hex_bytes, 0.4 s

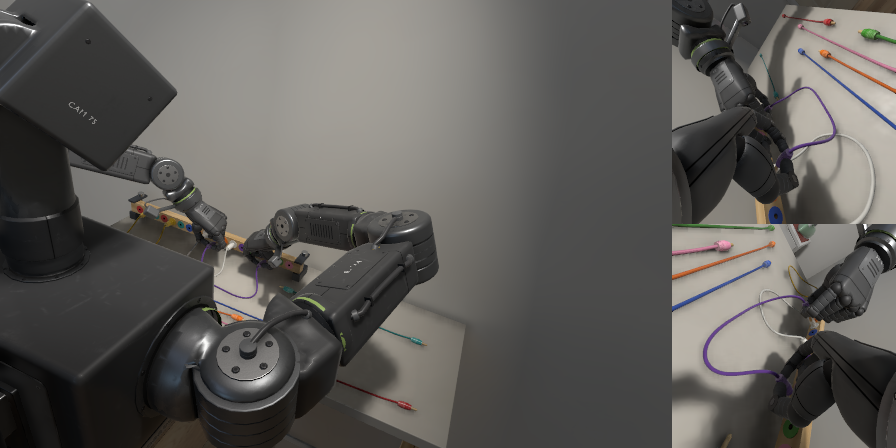R -80 608 813, 13 96 26, -91 1 41, 2, tips 15 28 91, 15 47 92, 6 37 53, -9 36 47, -19 35 43. L -199 590 833, 5 97 22, -97 0 26, 1, tips 14 -28 90, 17 -47 92, 6 -38 53, -9 -36 47, -19 -35 43. Base. Camera 647, 8 50 86, 99 -16 0

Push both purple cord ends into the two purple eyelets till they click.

7D68048307F07FA7B2FFE7FD7EE80C8008008008008008008008008008008008007DE7FA82E81B7FF845FFF8008008008008008008008008008008008007FA7F67F2800800800
